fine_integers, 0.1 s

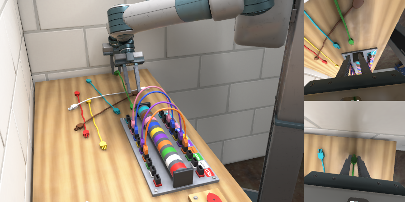R 747 -218 44, 12 -18 -98, -85 -53 0, 23. L 527 70 95, -35 49 -80, -82 -57 1, 32. Base. Camera 34 1247 710, 29 -84 -46, -95 -33 -1
74681,-21789,4351,26480,-14603,2965,2290,52707,6971,9486,-24153,12724,8160,3190,0,0,0

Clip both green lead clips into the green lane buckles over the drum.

74531,-21576,4513,26959,-14876,1807,0,53809,5976,6451,-24029,12239,8711,3190,2,-4,1
